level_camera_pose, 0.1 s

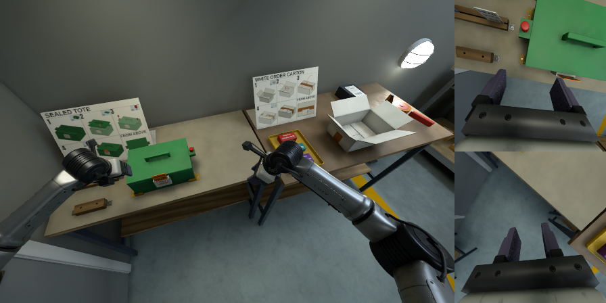R 102 563 325, -39 91 17, 40 0 92, 40. L -409 562 328, -13 92 38, 95 0 32, 80. Base. Camera 783, 0 79 61, 100 0 0
R525641331461591517540500592040 L398641332487592538595500532080 B500500500

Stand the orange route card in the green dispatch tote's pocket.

L397641332487592537595500532080
